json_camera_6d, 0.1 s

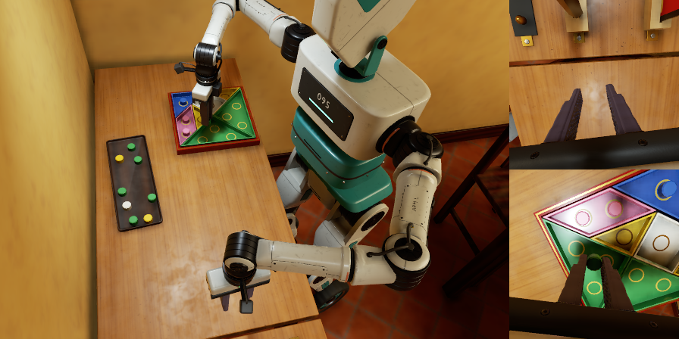R -160 -171 1402, -8 62 78, 29 -74 61, 24. L -46 315 994, -8 61 78, -95 20 -26, 40. Base. Camera 1096, 8 -61 -79
{"right": {"position": [-0.160, -0.171, 1.402], "rotation": [-0.954, -0.278, 0.114, 0.288, -0.738, 0.610], "gripper": 0.024}, "left": {"position": [-0.046, 0.315, 0.994], "rotation": [0.313, 0.763, -0.565, -0.946, 0.199, -0.255], "gripper": 0.040}, "base": [0.000, 0.000, 0.000]}

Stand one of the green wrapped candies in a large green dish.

{"right": {"position": [-0.139, -0.174, 1.431], "rotation": [-0.954, -0.274, 0.118, 0.288, -0.741, 0.606], "gripper": 0.000}, "left": {"position": [-0.046, 0.315, 0.994], "rotation": [0.314, 0.762, -0.566, -0.946, 0.199, -0.256], "gripper": 0.040}, "base": [0.000, 0.000, 0.000]}
